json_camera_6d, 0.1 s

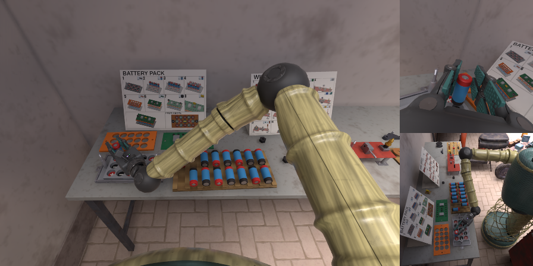R -333 50 747, -70 -44 56, 70 -54 46, 31. Base. Camera 667, 0 -73 -69
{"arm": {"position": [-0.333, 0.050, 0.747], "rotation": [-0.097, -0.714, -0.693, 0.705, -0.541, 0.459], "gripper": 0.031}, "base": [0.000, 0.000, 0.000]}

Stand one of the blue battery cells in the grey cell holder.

{"arm": {"position": [-0.353, 0.057, 0.751], "rotation": [-0.118, -0.696, -0.708, 0.696, -0.567, 0.441], "gripper": 0.019}, "base": [0.000, 0.000, 0.000]}
